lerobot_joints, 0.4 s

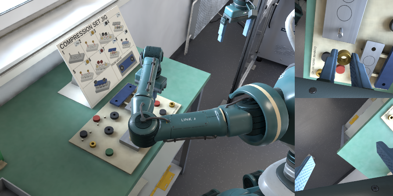R joints 125 9 -95 79 -56 97 -109, 416 17 326, 0 0 -100, 0 100 0, 110. L joints 65 72 -57 109 85 -101 -22, 409 369 117, 0 1 -100, 83 56 0, 23. Torso joints 395. Base. Camera -366 798 933, 65 -35 -67, -43 -90 5
{"right_j1.pos": 125.2, "right_j2.pos": 9.1, "right_j3.pos": -95.1, "right_j4.pos": 79.5, "right_j5.pos": -55.9, "right_j6.pos": 96.9, "right_j7.pos": -109.0, "right_grip.pos": 100, "left_j1.pos": 64.7, "left_j2.pos": 72.2, "left_j3.pos": -57.2, "left_j4.pos": 109.3, "left_j5.pos": 85.5, "left_j6.pos": -100.8, "left_j7.pos": -21.5, "left_grip.pos": 21, "t1.pos": 394.8, "forward.pos": 0.0, "left.pos": 0.0, "turn_left.pos": 0.0}

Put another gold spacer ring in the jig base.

{"right_j1.pos": 125.2, "right_j2.pos": 9.1, "right_j3.pos": -95.2, "right_j4.pos": 79.5, "right_j5.pos": -55.9, "right_j6.pos": 96.9, "right_j7.pos": -109.0, "right_grip.pos": 100, "left_j1.pos": 61.6, "left_j2.pos": 78.6, "left_j3.pos": -57.1, "left_j4.pos": 113.3, "left_j5.pos": 87.0, "left_j6.pos": -97.2, "left_j7.pos": -23.0, "left_grip.pos": 13, "t1.pos": 394.8, "forward.pos": -0.1, "left.pos": 0.0, "turn_left.pos": 0.0}
